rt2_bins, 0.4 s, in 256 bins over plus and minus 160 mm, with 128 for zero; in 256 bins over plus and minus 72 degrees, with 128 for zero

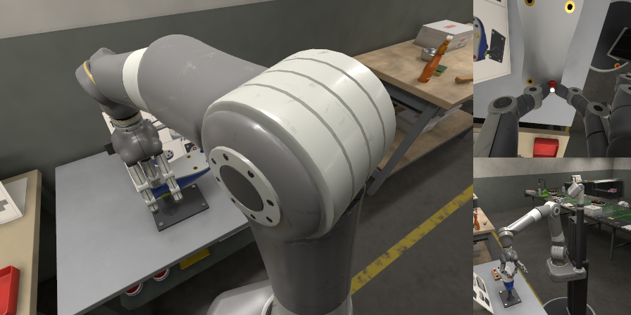R 454 267 219, 0 0 -100, -94 -35 0, 6, tips 0 -16 175, 30 108 170, 0 14 178, -30 98 176. Base. Head -14 46. Camera 18 138 694, 68 -17 -72, -24 -97 0

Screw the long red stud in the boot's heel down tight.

0 128 128 130 128 128 127 231 128 117 131 128 128 128 128 142 133 128 128 128 128 128 128 128 128
